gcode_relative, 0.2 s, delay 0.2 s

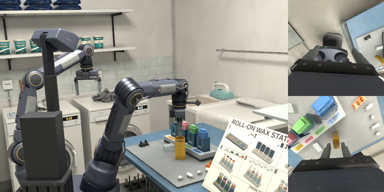R 173 -529 143, 0 0 -100, -100 0 0, 34. L 373 -55 311, 0 0 -100, 0 -100 0, 110. Base. Camera -1294 -471 622, 98 7 -20, 6 -100 -4

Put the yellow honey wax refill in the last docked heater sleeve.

T1 G91 G1 X-0.2 Y0.0 Z-11.1
